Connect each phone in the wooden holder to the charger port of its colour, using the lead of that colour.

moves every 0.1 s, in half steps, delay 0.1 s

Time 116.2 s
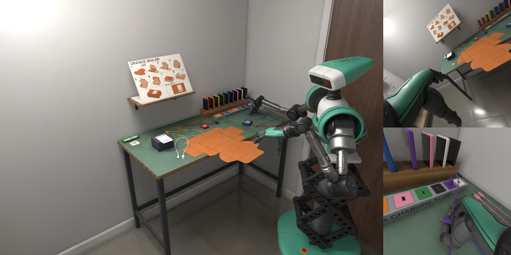C524 R614727808462592512529499596010t517529606i518565607m506543573r490540566l478539559e678687711 L584658538480596519572527436096t515512623i521394624m504394625r487393622l472396602e654686493

Rt501507498i501495498m500500497r500500497
Ri501496498m500500497r500500497l501501497
Rt500503499i500497499m500500497r500500497
Rt500502500i500497500m500500497l500500498
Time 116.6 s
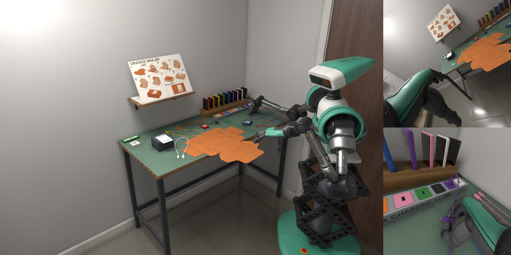C524 R614727808462592512529500596002t518535604i518561605m506543569r490540562l479540556e678687712 L584658538480596519572527436096t515512623i521394624m504394625r487393622l472396602e654686493

Rt500503499i500496499m500500497r500500497l500500498
Rt501504499i501495499m500500497l500500498
Rt501505499m500500497r500501497l500501498
Rm500500497l500501498
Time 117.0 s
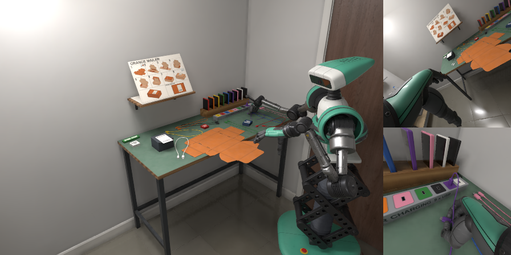C524 R614727808462592512529500596001t518536605i518560606m506543566r490540559l479540553e678687711 L584658538480596519572527436096t515512623i521394624m504394625r487393622l472396602e654686493

Rt500505498i501495498m500501498r500501498l500501498
R498504499t500506497i501493497m500501498r500501498
R500492497t500507497i501492497m500501499l500501499
R500476497m500501499r500501499
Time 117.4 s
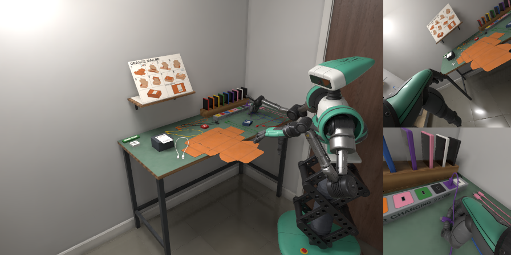C524 R614727808462592511529500596001t518536605i518560607m506544563r490542557l478541551e678687711 L584658538480596519572527436096t515512623i521394624m504394625r487393622l472396602e654686493

R502452497i501493497r499501499
R505430494t500504498i500496498
R508406489t500503499e518490513
R514392485501500498500t500504498i501496498
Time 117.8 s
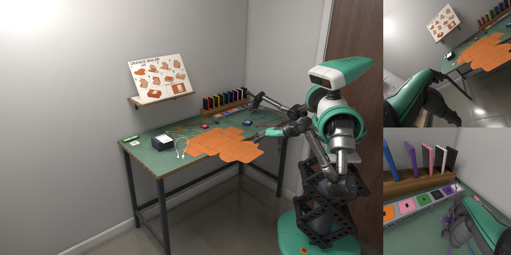C524 R615713807461592512529500596002t518536606i518560607m506545563r490542556l478542551e680686713 L584658538480596518572527436096t515512623i521394624m504394625r487393622l472396602e654686493

R522392484502496491500t500505498i501495498r500501500
R529402484502492481500t500506497i501494497
R538422489501488466500t501507497i501493497
R548442493502482454500t501508496
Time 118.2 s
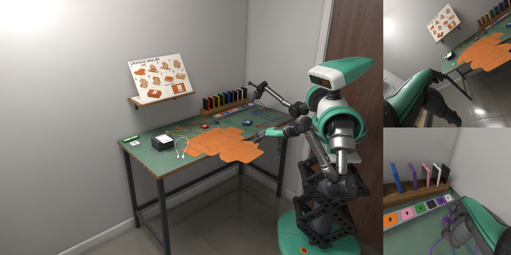C524 R621693804474596512524495597001t518536606i518560608m506545563r490543556l478542551e683681717 L584658538480596518572527436096t515512623i521394624m504394625r487393622l472396602e654686493

R552454497504480445500t501509496i502491496
R555460496505478444500t501508496i502492496
R555462496505478444500t501509496i502491495
R555464494503478442500
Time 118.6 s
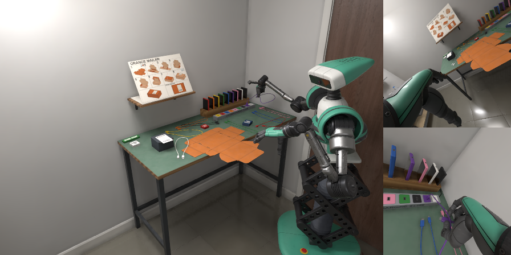C524 R634685803512598514504486599001t518537606i519560608m506545563r490543556l478542551e688674722 L584658539480596518572527436096t515512623i521394624m504394625r487393622l472396602e654686493

R555464494504478441500
R555464494506478442500
R556466495505478444500
R556466495505480444500
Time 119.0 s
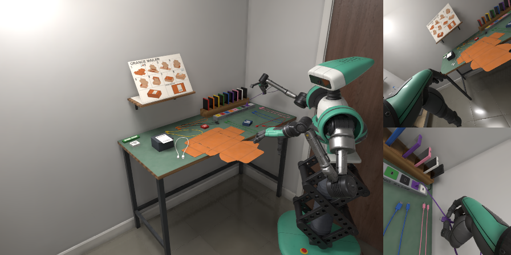C524 R647677802548585522482485597001t518537606i519560608m506545563r490543556l478542551e696668725 L584658539480596518572527436096t515512623i521394624m504394625r487393622l472396602e654686493

R558468493505480444500
R558468493505480444500
R556470495504480445500
R554472495504480448500
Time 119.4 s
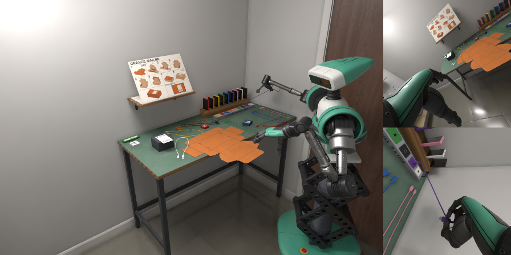C524 R660670802574558534463493593001t518537606i519560608m506545563r490543556l478542551e706664726 L584658539480596518572527436096t515512623i521394624m504394625r487393622l472396602e654686493

R542478494503486460500
R529484494502492474500
R515490496502496487500
hold
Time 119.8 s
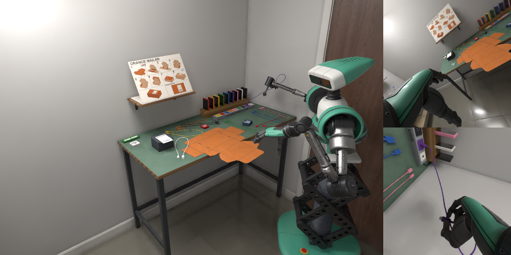C524 R667665801582540541455500589001t518537606i519560608m506545563r490543556l478542551e711666725 L584658538480596519572527436096t515512623i521394624m504394625r487393622l472396602e654686493

hold
hold
hold
hold
B502499501
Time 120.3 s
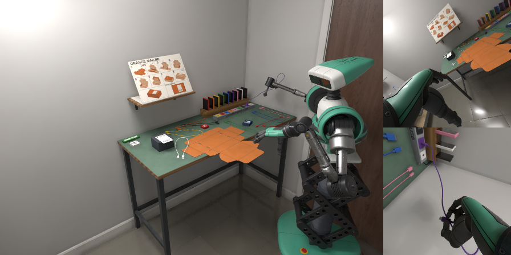C524 R667665801582540541455500589001t518537606i519560608m506545563r490543556l478542551e711666725 L584658539480596518572527436096t515512623i521394624m504394625r487393622l472396602e654686493

B507496504
B515492509
B524488515
Rt500507496i501492496 B532484519
